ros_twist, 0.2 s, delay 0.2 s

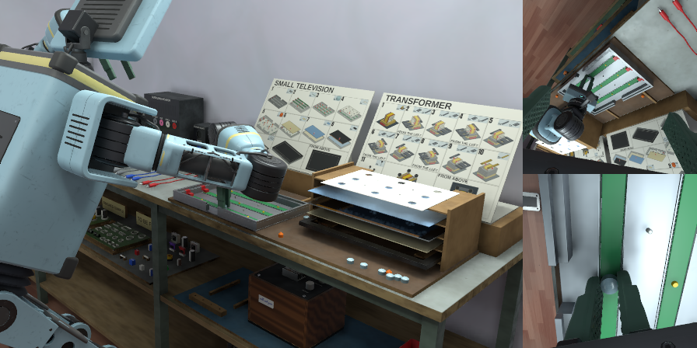R 470 -156 828, 1 0 -100, 97 26 1, 16. L 366 191 1174, 17 -45 -88, 86 50 -9, 110. Base. Camera -546 -1266 1353, 70 66 -28, 69 -72 3

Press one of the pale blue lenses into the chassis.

right_twist: {linear: {x: -0.001, y: -0.004, z: 0.062}, angular: {x: 0.01, y: -0.01, z: 0.00}}
right_gripper: {position: 0.026}
left_twist: {linear: {x: 0.000, y: 0.000, z: 0.000}, angular: {x: 0.00, y: 0.00, z: 0.00}}
left_gripper: {position: 0.110}
cmd_vel: {linear: {x: 0.000, y: 0.000}, angular: {z: 0.00}}
